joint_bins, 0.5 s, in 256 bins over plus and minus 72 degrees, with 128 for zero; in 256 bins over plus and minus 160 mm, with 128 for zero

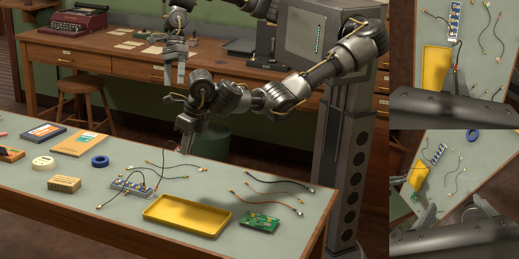R joints 109 19 -105 89 -58 13 163, 616 -66 277, 20 34 -92, 6 -94 -34, 88. L joints 59 -4 22 57 -32 -110 -38, 721 247 178, 14 -16 -98, -85 -52 -4, 7. Torso joints 762. Camera 1332 1505 849, -42 -82 -40, -89 45 2

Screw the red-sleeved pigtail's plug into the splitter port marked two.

117 133 133 131 146 115 123 169 120 122 125 147 151 127 122 11 128
